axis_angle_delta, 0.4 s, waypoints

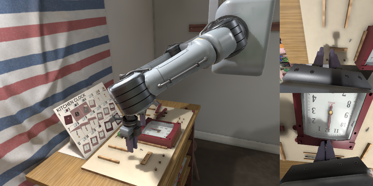R 460 0 79, -1 0 -100, -30 95 0, 7. L 388 273 116, 0 0 -100, -15 -99 0, 21. Base. Camera -9 960 697, 41 -83 -37, -90 -42 -6

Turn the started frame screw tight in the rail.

right position: 0.0 0.0 0.0; rotation: -0.01 0.00 -1.00 29.8; gripper: 2.2
left position: 0.0 0.0 0.0
